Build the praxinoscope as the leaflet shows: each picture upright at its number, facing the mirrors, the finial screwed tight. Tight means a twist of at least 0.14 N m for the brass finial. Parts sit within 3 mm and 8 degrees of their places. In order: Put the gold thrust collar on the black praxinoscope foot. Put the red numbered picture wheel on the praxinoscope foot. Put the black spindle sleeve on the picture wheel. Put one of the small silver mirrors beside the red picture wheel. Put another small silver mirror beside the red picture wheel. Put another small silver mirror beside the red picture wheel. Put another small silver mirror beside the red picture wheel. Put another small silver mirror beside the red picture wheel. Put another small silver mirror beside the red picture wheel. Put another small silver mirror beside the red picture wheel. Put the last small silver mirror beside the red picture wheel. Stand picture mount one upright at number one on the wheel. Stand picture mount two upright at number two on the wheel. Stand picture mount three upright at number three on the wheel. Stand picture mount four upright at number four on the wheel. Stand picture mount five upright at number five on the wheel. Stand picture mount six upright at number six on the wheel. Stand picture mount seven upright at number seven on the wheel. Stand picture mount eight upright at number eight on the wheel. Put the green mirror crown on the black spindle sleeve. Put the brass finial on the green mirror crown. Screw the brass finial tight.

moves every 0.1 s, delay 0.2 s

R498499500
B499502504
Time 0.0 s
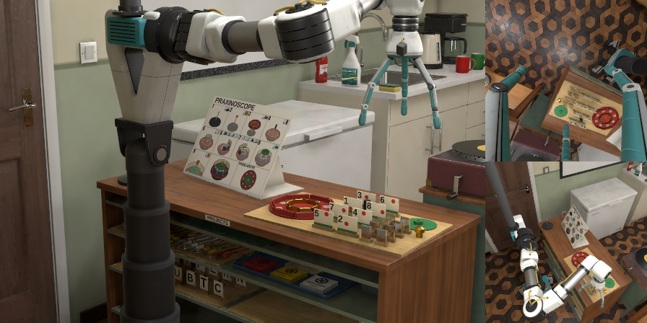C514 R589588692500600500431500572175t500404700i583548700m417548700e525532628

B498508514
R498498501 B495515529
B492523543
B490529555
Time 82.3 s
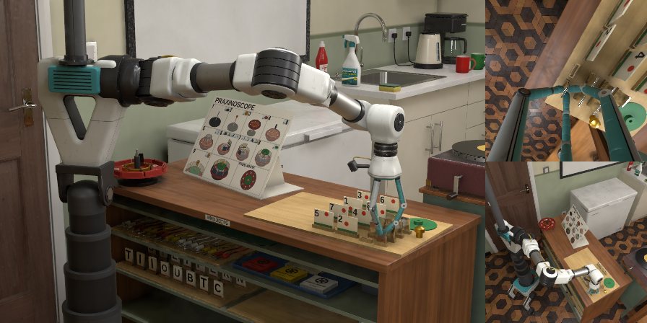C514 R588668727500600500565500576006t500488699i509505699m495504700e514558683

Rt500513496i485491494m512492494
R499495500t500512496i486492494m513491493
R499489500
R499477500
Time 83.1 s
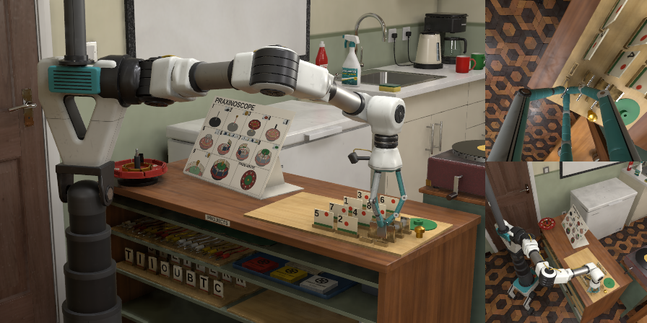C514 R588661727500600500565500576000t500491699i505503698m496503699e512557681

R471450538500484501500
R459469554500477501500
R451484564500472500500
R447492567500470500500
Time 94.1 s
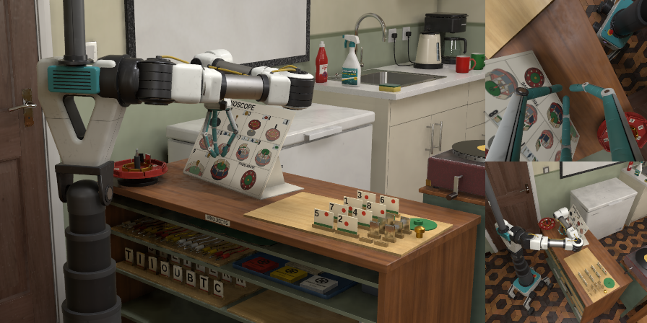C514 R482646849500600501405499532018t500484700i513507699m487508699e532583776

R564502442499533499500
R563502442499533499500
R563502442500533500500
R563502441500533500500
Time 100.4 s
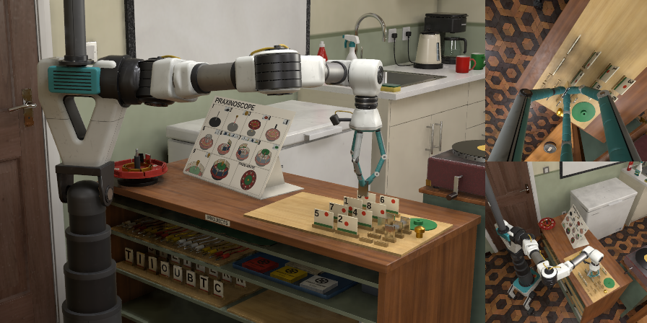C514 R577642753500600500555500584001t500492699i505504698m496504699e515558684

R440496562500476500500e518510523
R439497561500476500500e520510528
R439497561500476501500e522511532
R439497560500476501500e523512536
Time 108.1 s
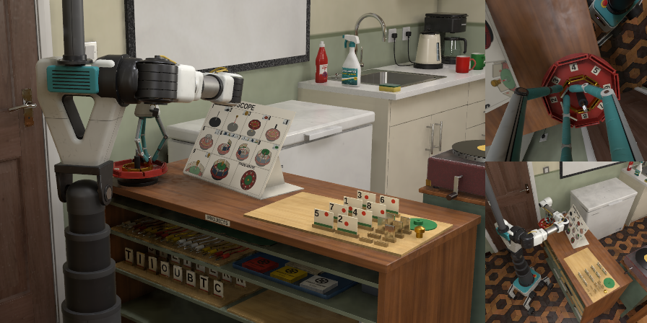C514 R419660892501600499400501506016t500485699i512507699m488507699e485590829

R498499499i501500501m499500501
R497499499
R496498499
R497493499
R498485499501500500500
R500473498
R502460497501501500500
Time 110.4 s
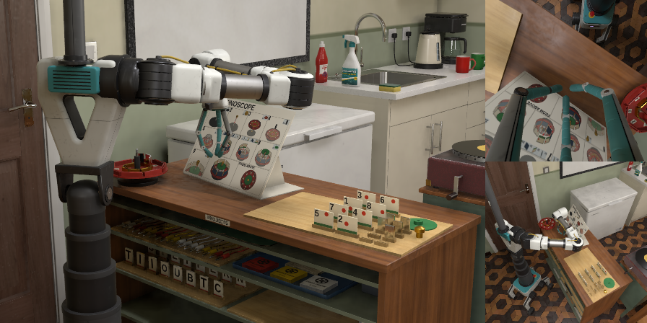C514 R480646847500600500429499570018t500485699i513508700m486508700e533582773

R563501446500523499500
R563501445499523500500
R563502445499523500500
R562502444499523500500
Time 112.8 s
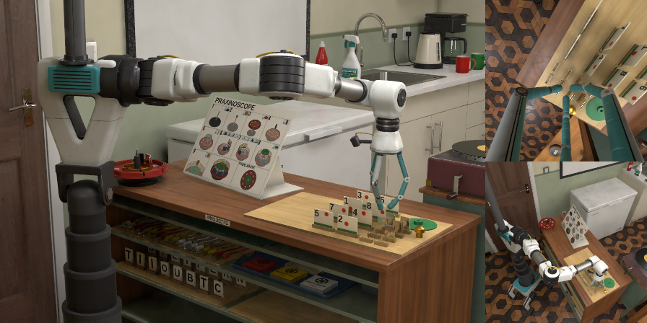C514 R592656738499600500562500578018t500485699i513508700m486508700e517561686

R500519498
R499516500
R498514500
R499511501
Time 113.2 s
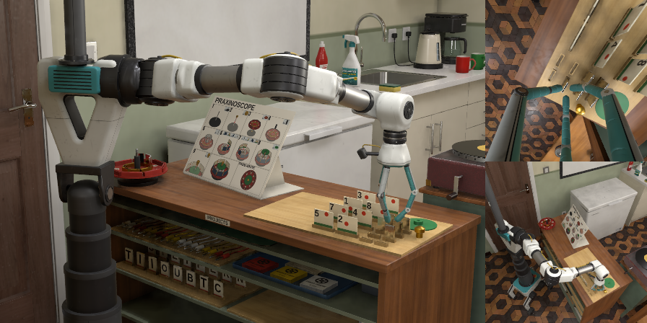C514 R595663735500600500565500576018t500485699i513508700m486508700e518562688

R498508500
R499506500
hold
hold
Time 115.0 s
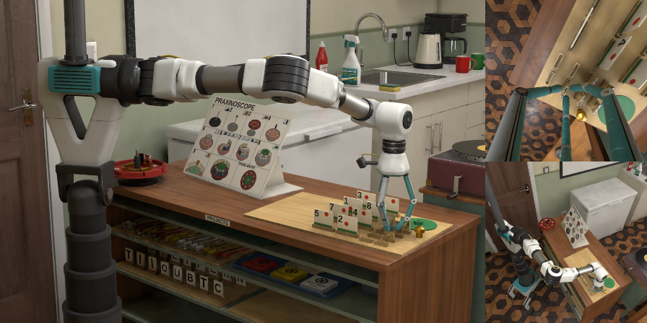C514 R594668735500600500565500576017t500485699i513507700m487507700e519562689

Rt500506500i495497500m505497500
Rt500501499i499499499m505497499
Rt500504498i496497498m504497498
Rt500509496i491494495m509494495
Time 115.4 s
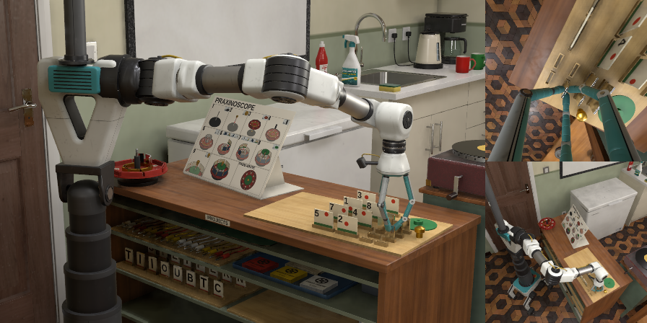C514 R595668735500600500565500576005t500490701i507505700m493505700e519562689

Rt500514495i485491493m513492493
Rt500515495i485490493m514491493
R498497500
R499492500m513490494
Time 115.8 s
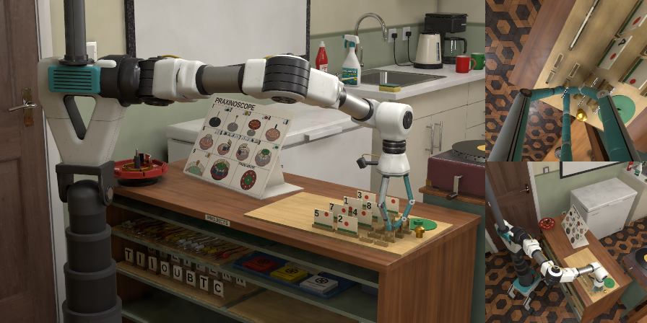C514 R595668735500600500565500576001t500491699i505504699m496504699e519562689

R499483500
R499469500e499500498
R498455502e497498496
R494440505500499500500e495496494
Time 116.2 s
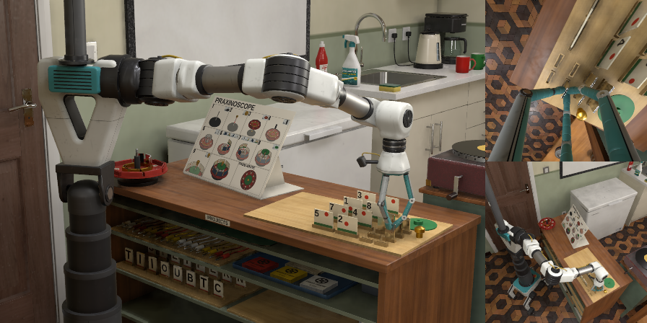C514 R595667735500600500565500576000t500492699i504504699m496504699e519562689

R488431512500497501500e495493495
R474441528500493501500e497494497
R460459545500490501500
R449478557499487500500
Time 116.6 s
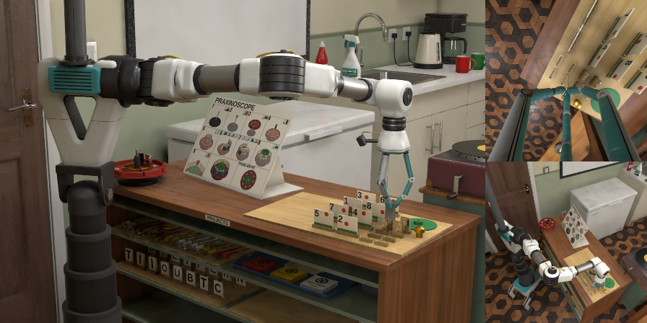C514 R594651737500600500565499576000t500492699i504504699m496504699e516560685

R443489563499486500500
R440495565500485500500e510504513
R439496565500485501500e513506517
R438497564501484501500e515508520
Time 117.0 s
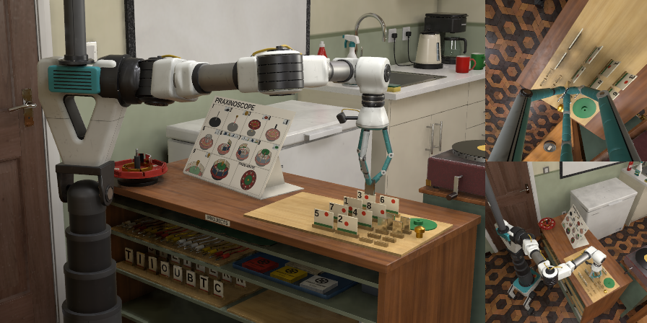C514 R580641752500600500555500584000t500492699i504504699m496504699e516558685

R437497564500484501500e518510524
R436497563500484501500
R436497562500485501500t500513495i487489494m513489493
R435497560500485501500
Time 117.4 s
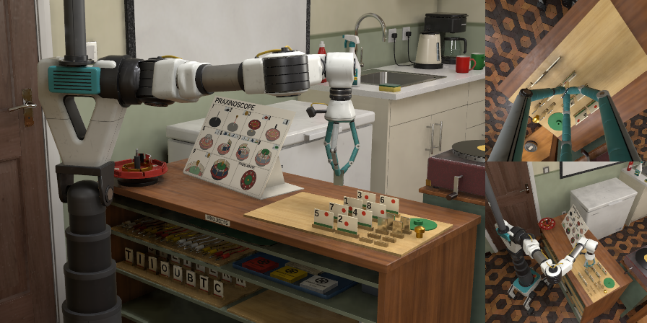C514 R562640773500600500540500592000t500492699i504504699m496504699e520560691

R434497560501485500500
R433497558501485500500
R432498558501485500500
R432498557500484501500
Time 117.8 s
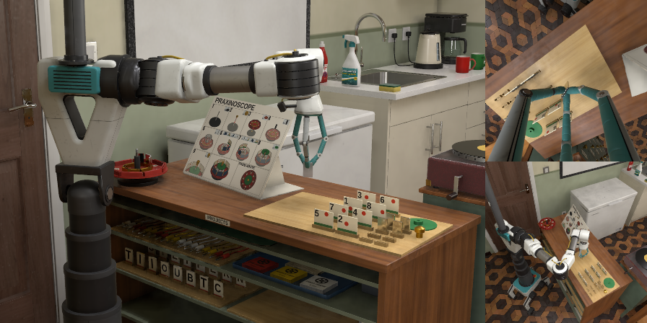C514 R542639793500600499524501597000t500492699i504504699m496504699e528563703

R431498556500484501500
R430497555500484501500
R429497554501485501500
R429497553501485501500e503522580
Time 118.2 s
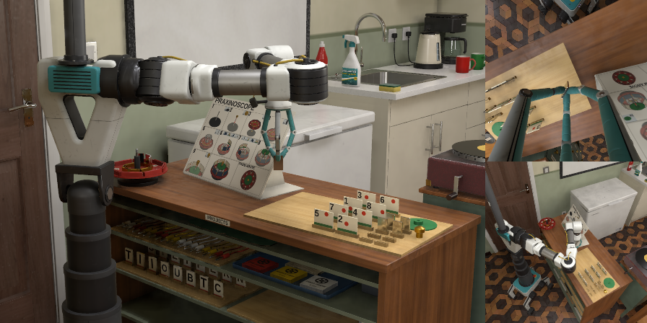C514 R522639812500600499507501600000t500492699i504504699m496504699e535570722

R429497553501485500500e498520581
R428497552501484500500e492516583
R427497551501484500500
R426497550501484500500
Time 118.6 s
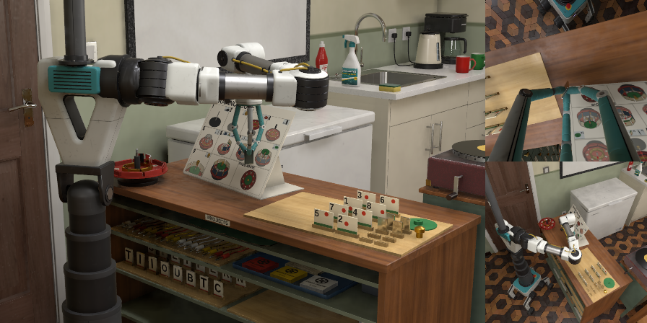C514 R500639830500600500491500600000t500492699i504504699m496504699e538578747

R425497549501485500500
R425498548500485500500m512488494
R424498547500485500500e461507577
R424498546500485500500e459492572
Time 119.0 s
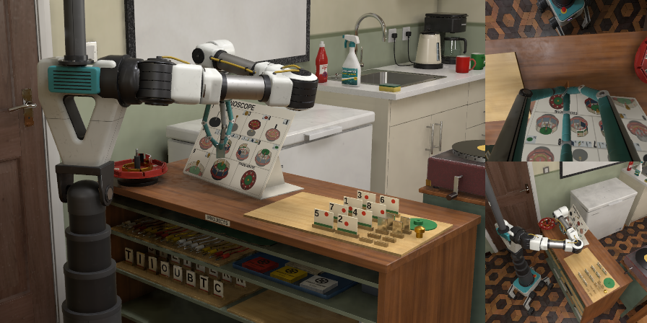C514 R478638846500600500473500596000t500492699i504504699m496504699e532583775

R423497545501484500500e454490568
R423497544501484500500e450491564
R423498543501484500500e445496560
R423498543501485501500e442498555
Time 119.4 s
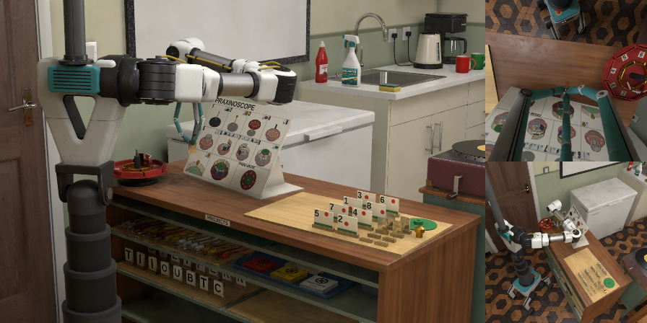C514 R455638862500600499458501591000t500492699i504504699m495503699e519582801

R424500541501485501500e438499551
R430511536501487501500i488489494e443503541
R441524529501489500500e450511531
R461536519
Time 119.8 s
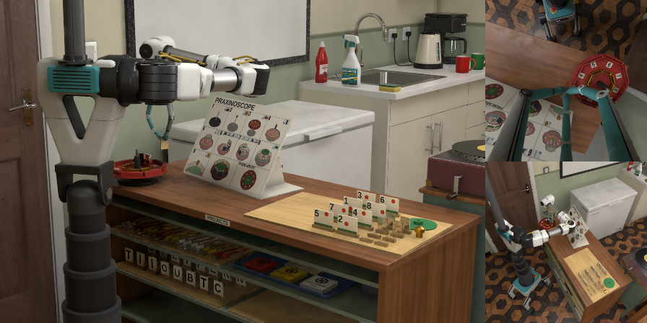C514 R431638877500600499443501582000t500492699i504504699m495503699e501581820

R479542509501496500500
R492537503
R498526500
R499515499
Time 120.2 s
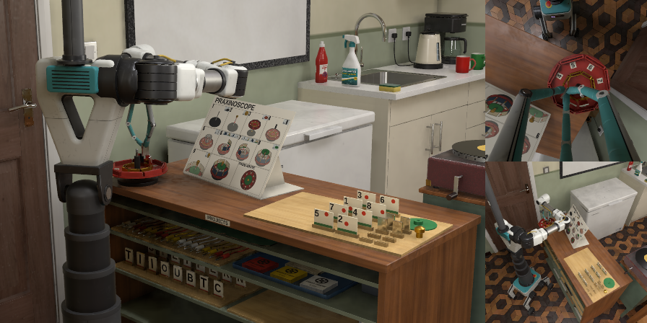C514 R416647885500600499436501576000t500492699i504503699m495503699e488585828

hold
R499503499501500500500
hold
hold
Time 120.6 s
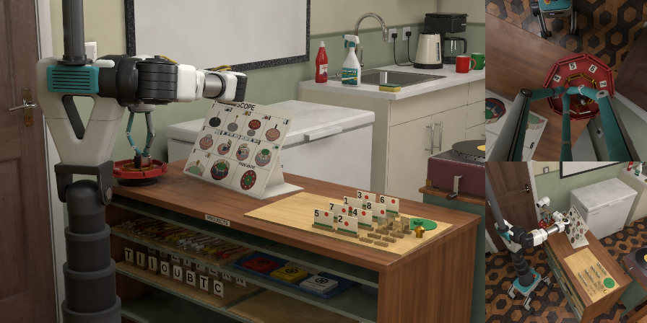C514 R416654885500600500435500576000t500492699i504503699m495503699e487589828

hold
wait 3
Rt500514495i489489495
hold
R499499498
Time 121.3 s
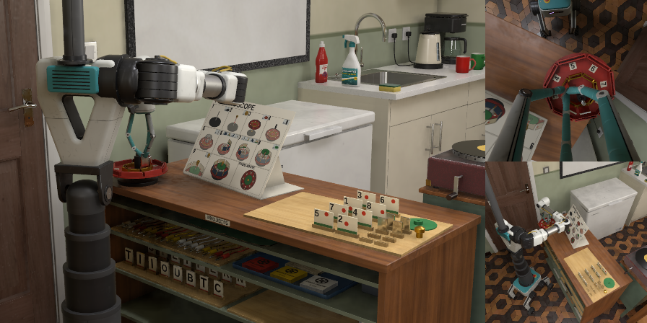C514 R416655885500600500435500576000t500492699i504503699m495503699e488589828

hold
hold
hold
hold
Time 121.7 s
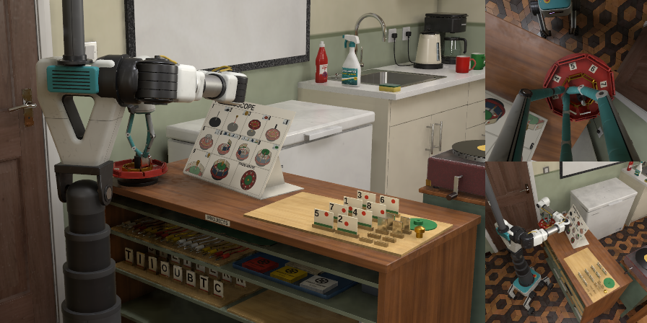C514 R416655885500600500435500576000t500491699i504503699m495503699e488589828

R498500500499499500500
R498501500498498501500
R498503500
R499503500
R499504500500499500500
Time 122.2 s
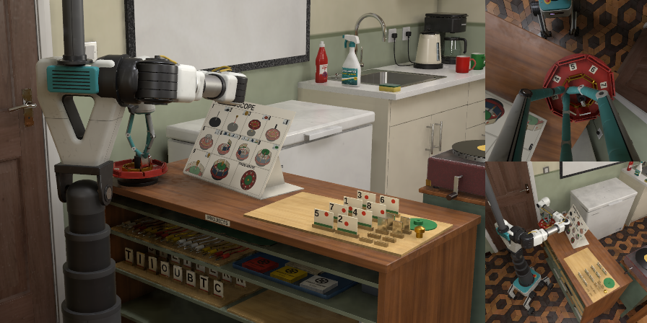C514 R416655885499600499434500575000t500491699i504503699m495503699e488589828

R499504500
R499505499
R499506499
R499506499
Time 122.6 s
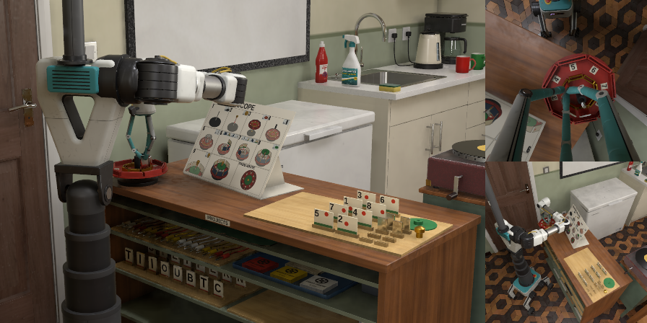C514 R416657885499600499433500575000t500491699i504503699m495503699e487590828

R499506499
R499505499
Ri489488494
hold
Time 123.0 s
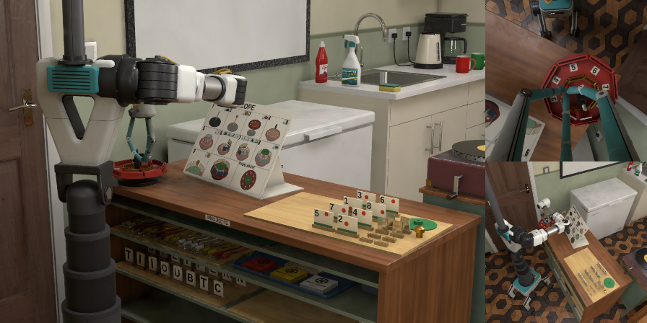C514 R416659885499600499433500574000t500491699i504503699m495503699e487591827

R499500499
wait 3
Rt500507497i494494497m506494497
R498499500t500499500i500500501m500500501
Ri501500500m499501500
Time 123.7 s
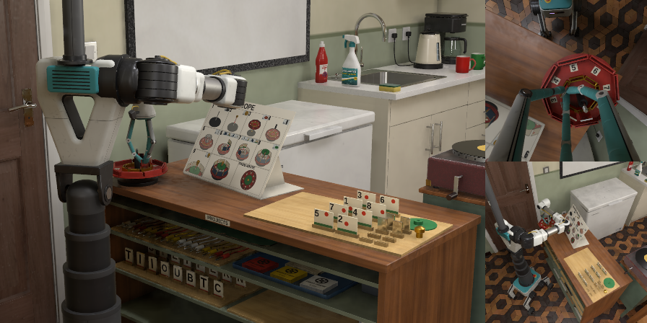C514 R416660885499600499433500574000t500491699i505503699m496503699e487592827

Rt500499500i502501500m499501500
Rt500499499i502501499m498501499
Rt500498500i502501500m498501500
Rt500494500i507503500m493503500
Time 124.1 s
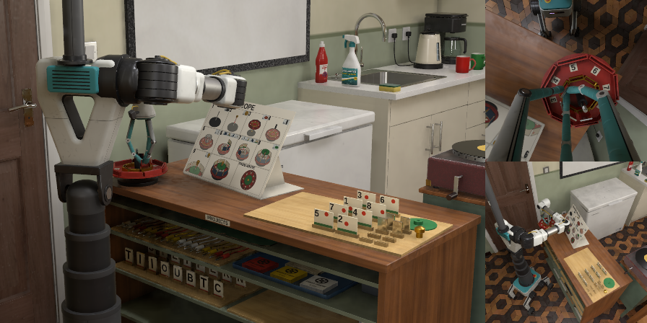C514 R416660885499600499433500574004t500489700i506504700m494504700e487592827

Rt500496500i506503500
Rt500499500
Rt500501500
hold
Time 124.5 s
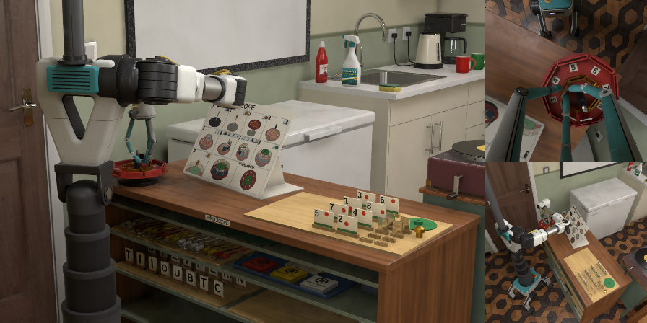C514 R416660885499600499433500574016t500484699i512507699m488507699e487592827

R498499500
hold
R498498501
R498493501
R498485500
R499473499
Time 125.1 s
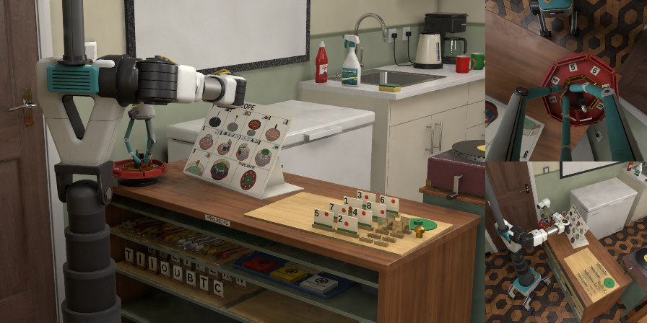C514 R415660885499600499433500574018t500485699i513508699m487508699e487592828

R502459497501501499500
R514457490501504499500e518477494
R534465478501508499500
R554480467500512499500
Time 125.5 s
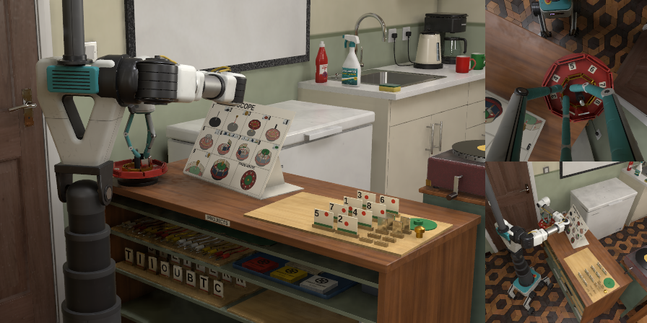C514 R415653885499600499433500575018t500485699i513508699m487508699e487589828

R566491460500514500500
R570497457500515500500
R571500456499515500500
R570500455499515499500
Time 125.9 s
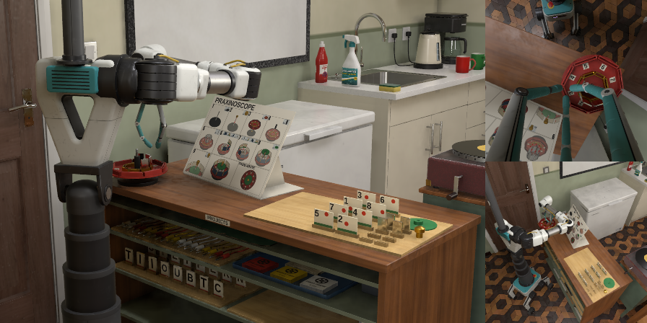C514 R429645877500600501442499581018t500485699i513508699m487508699e500585820

R570501455499516499500e553496435
R569501454499516499500
R569501454499516500500
R569501453499515500500
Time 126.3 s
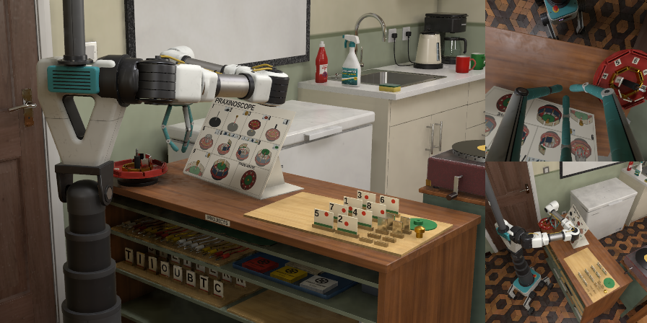C514 R452645863500600501456499590018t500485699i513508699m487508699e519585801

R568501453499516500500
R568502452500516499500
R568502452500516499500
R568502451500515499500
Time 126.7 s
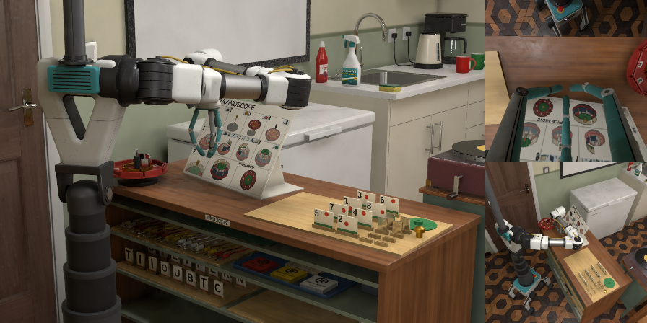C514 R474646848499600500472500596018t500485699i513508699m487508699e531583777

R567502451499515500500
R567501450499515500500
R566502450499516500500
R566502449500516499500
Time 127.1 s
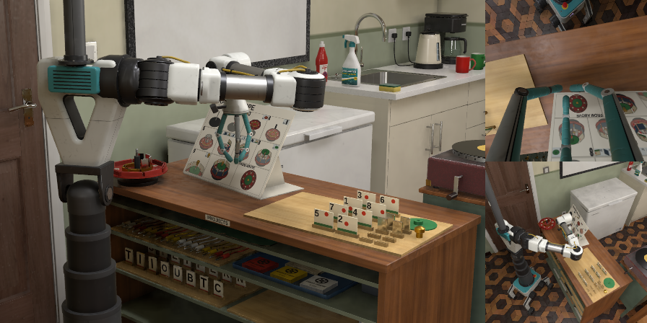C514 R495647833500600501489499599018t500485699i513508699m487508699e537579751

R566502449500516499500
R566502449500516499500
R566503448500516499500e484482439
R565503447500515499500
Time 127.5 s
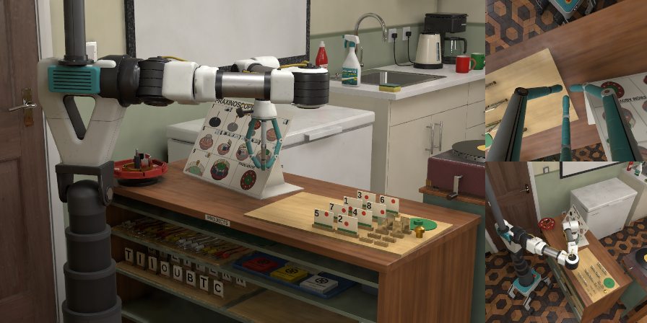C514 R516648817499600500506500600018t500485699i513508699m487508699e536573727

R565503447500516500500
R564503446500516500500
R564503446499516500500e483490463
R564503446500515499500
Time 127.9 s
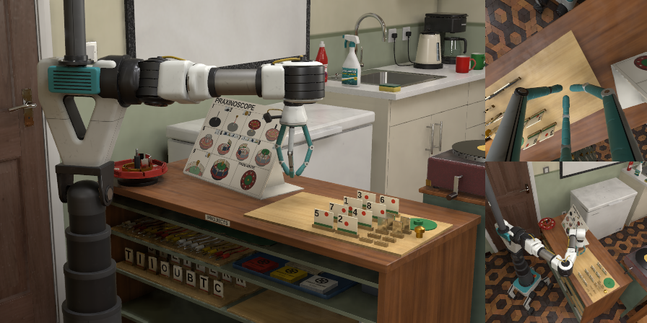C514 R537649800500600501523500597018t500485699i513508699m487508699e531567708

R563503445500515499500
R562504444500516499500
R562504444499516499500
R562504444499516499500e493498489
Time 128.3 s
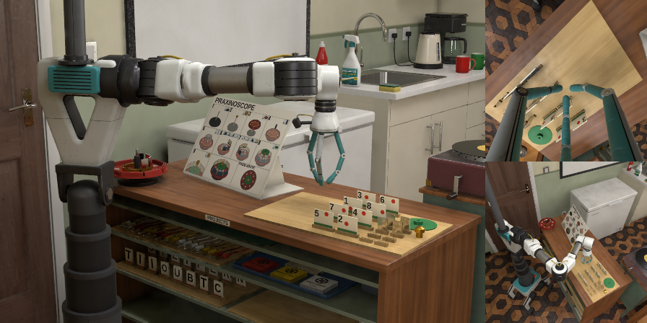C514 R558651783499600500539500592018t500485699i513508699m487508699e525563697

R562504443499515499500e495501492
R557506446500514499500
R551510451500513499500
R539516462500510499500
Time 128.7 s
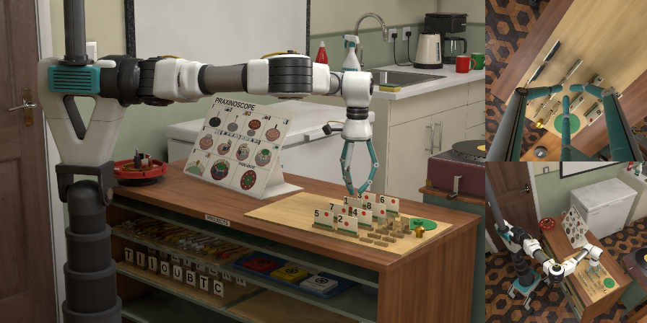C514 R577653765499600500555500584018t500485699i513508699m487508699e522562693

R524521476500507499500
R512523488
R504522496
R500519499
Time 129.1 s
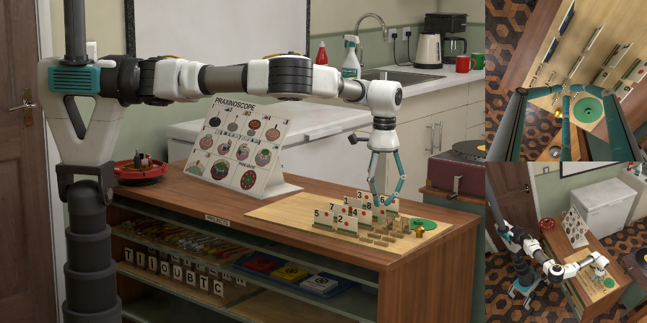C514 R591657752499600500564500577018t500485699i513508699m487508699e522562693

R499516499
R499513499
R498511499
R498508500
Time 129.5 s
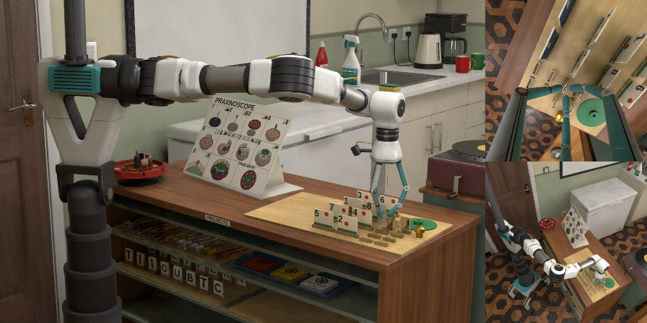C514 R593664751500600500565500576018t500485699i513508699m487508699e523563694

R498506500
hold
hold
hold
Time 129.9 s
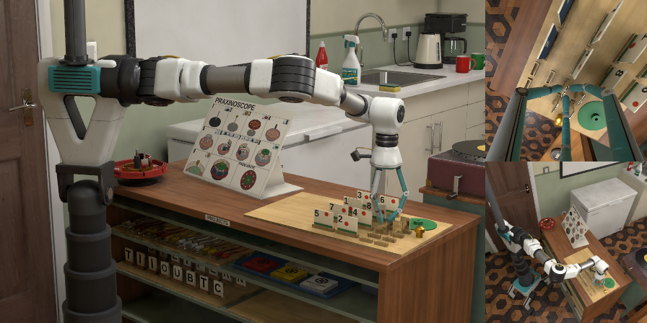C514 R593668750500600500565500576018t500485699i513508699m487508699e524563695

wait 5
R499498501
hold
hold
Rt500505500i496498500m504498500
R498499500
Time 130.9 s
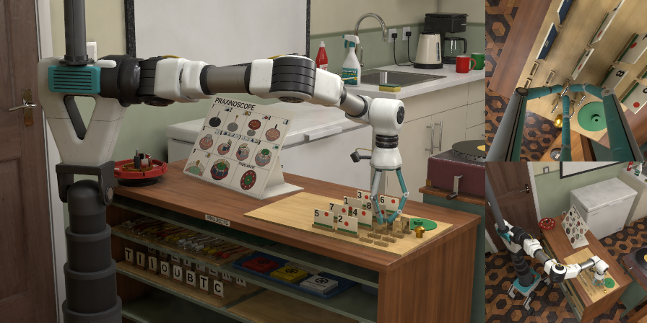C514 R593668751500600500565500576018t500485699i513508699m487508699e524563695

Rt500505500i496497500m504498500
Rt500505500i496497500m504498500
Rt500505500i496497500m504497500
Rt500499500i495497500m500499500
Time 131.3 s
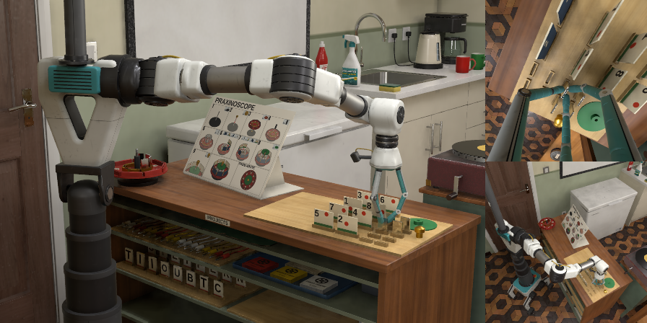C514 R593668751500600500565500576009t500490700i509506699m491506699e524563696

Rt500499499i495496499
Rt500505499i498498499m503498499
Rt500511497i493495496m510494496
Rt500514495i488492494m515491494
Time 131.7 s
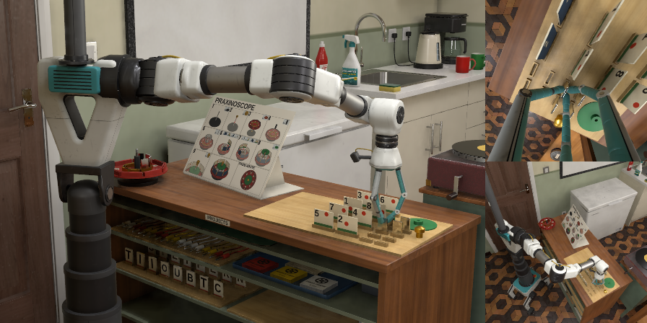C514 R593668751500600500565500576005t500489700i505504700m492505700e524563695

R499495500t500514494i485489492m515489493
R499488500
R499476500m513490494
R498463500i487490494e497500495
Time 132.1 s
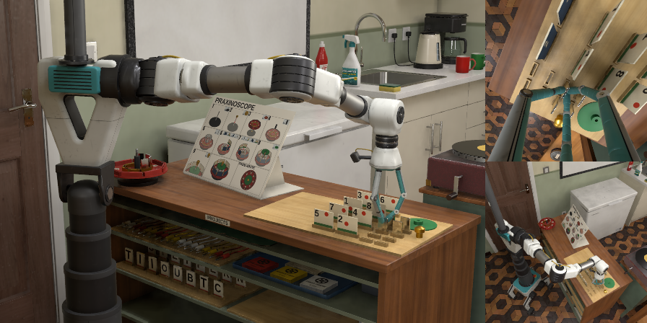C514 R593668751500600500565500576001t500492699i504504699m495504699e524563695

R496448502e496500493
R493434505
R482435516500498500500
R466449531499496500500
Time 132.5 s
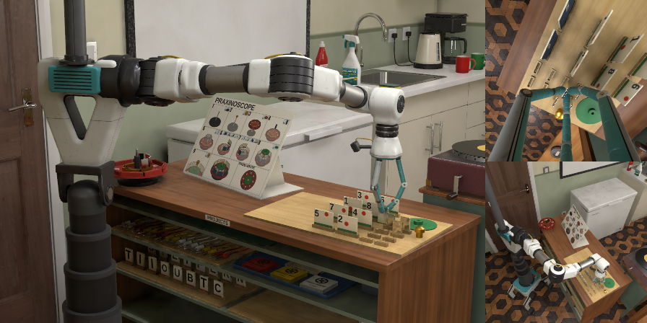C514 R593659751500600500565500576001t500492699i504504699m495504699e522562693

R451468545499494500500i487489493m513489493
R442484554499494501500
R437492557500493501500e508505512
R435495558500493501500e511507517
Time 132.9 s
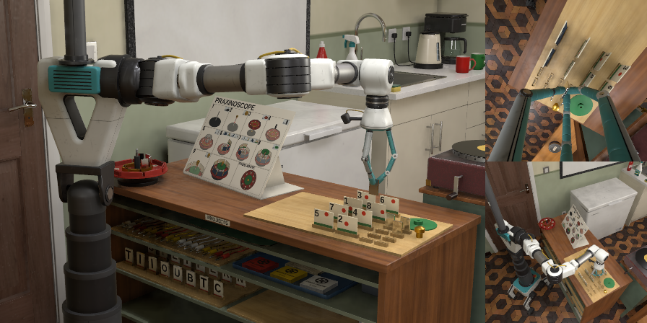C514 R585642759501600500563499578000t500492699i504504699m495504699e521560691

R434496557500493501500e513508521
R434497557500493501500e515509525
R433497556500493501500e516511527
R433497555501493500500i488489494
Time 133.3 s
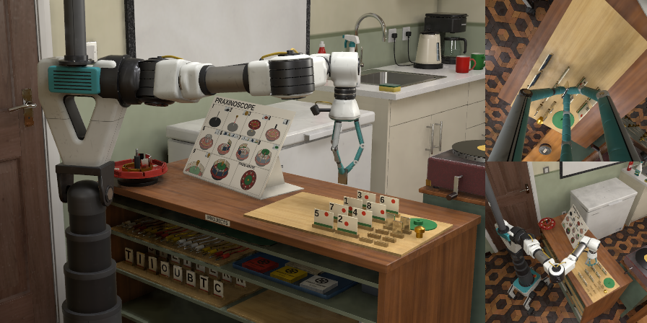C514 R565640777500600500557500582000t500492699i504504699m495504699e523562695

R432497554501493500500
R431497553501493500500
R430497552500493501500
R430497551500493501500
